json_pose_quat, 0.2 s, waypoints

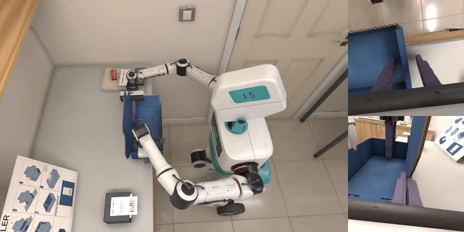R 550 -177 887, 2 97 -26, 100 -2 -1, 3. L 480 24 870, 0 0 -100, 4 100 0, 50. Base. Camera 395 484 2005, -5 -51 -86, -100 9 1
{"right": {"position": [0.550, -0.177, 0.887], "rotation": [0.427, -0.570, -0.552, -0.433], "gripper": 0.003}, "left": {"position": [0.480, 0.024, 0.870], "rotation": [0.001, -0.018, -1.000, 0.000], "gripper": 0.050}, "base": [0.000, 0.000, 0.000]}

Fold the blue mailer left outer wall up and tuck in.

{"right": {"rotation": [0.424, -0.570, -0.550, -0.439], "gripper": 0.030}, "left": {"rotation": [0.002, -0.018, -1.000, -0.001], "gripper": 0.010}}
